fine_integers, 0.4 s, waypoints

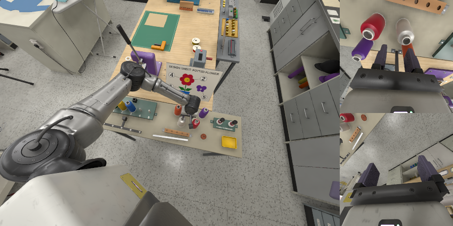R 384 -347 603, 0 0 -100, 0 -100 0, 94. L 481 107 178, -1 0 -100, -47 89 0, 43. Base. Head 39 69. Camera 203 35 894, 28 23 -93, 63 -77 0
38408,-34716,60290,31404,1,-12,9400,48084,10733,17769,7510,-30421,-2,4302,0,0,0,6847,11990

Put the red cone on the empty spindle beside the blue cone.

38409,-34731,60299,31415,0,-10,9400,51130,3983,15432,7501,-30455,46,4302,7,4,-1,6845,11991
